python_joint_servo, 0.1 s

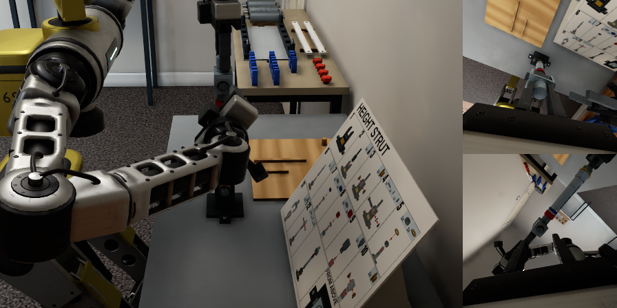R joints 59 82 -70 127 -3 45 29, 323 -119 289, 1 100 0, -62 1 -79, 50. L joints 149 10 -115 101 -34 75 79, 322 -5 332, 0 0 -100, 17 -99 1, 25. Torso joints 335. Base. Camera 308 -1038 669, 3 89 -46, 100 -3 0
right.servo_j([1.036, 1.435, -1.230, 2.217, -0.057, 0.790, 0.505])
right.gripper.move(0.050)
left.servo_j([2.594, 0.177, -2.015, 1.767, -0.586, 1.313, 1.378])
left.gripper.move(0.025)
torso.move(0.335)
base.move(0.000, 0.000, 0.000)

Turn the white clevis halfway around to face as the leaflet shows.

left.servo_j([2.594, 0.173, -2.020, 1.760, -0.578, 1.319, 1.394])
left.gripper.move(0.015)
